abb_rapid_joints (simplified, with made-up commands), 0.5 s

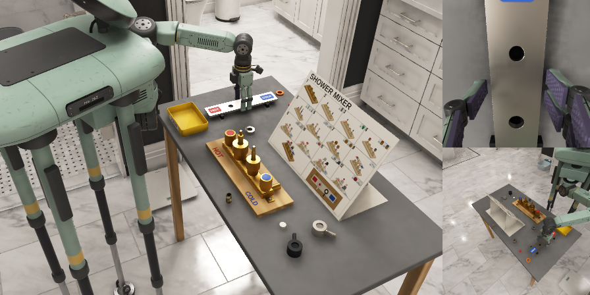R joints -54 107 93 107 75 82 -30, 708 -2 33, 0 0 -100, -37 -93 0, 68. Torso joints 618. Base. Camera -396 -980 1022, 55 54 -64, 70 -71 0
MoveAbsJ [-53.9,106.9,93.2,107.1,74.8,82.0,-29.9], v10, fine, tool0;
g_MoveTo 68.1;
Set_torso [617.7];
Set_base [0.0,0.0,0.0];

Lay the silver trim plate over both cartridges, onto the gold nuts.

MoveAbsJ [-53.8,106.4,93.9,107.2,75.5,81.4,-30.0], v20, fine, tool0;
